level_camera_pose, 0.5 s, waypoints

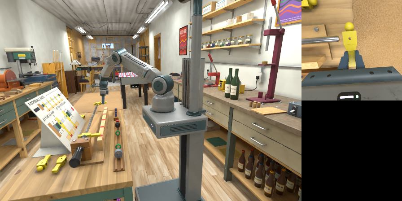R -435 383 1458, -10 99 -2, -20 0 98, 17. Base. Camera 457, -1 25 97, 100 3 0
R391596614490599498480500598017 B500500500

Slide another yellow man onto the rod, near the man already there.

R400595568490600498480500598000
